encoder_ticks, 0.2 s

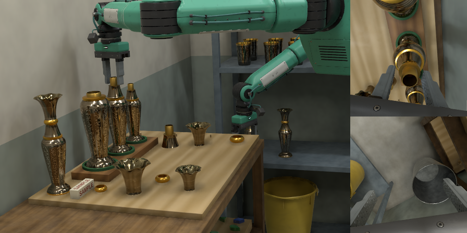R joints 64 27 -105 82 -112 62 -116, 561 -127 746, 0 0 -100, 0 100 0, 110. L joints 93 61 -93 85 91 -90 -63, 630 466 1098, 0 1 -100, 100 6 0, 44. Torso joints 737. Base. Camera -692 1599 1394, 67 -71 -24, -74 -67 -6
2780,2351,859,2985,775,2756,728,110,3110,2748,991,3017,3082,1021,1330,44,737,0,0,2048

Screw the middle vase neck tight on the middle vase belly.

2780,2350,859,2983,774,2755,727,110,3105,2747,996,3014,3081,1018,1635,44,738,0,0,2048
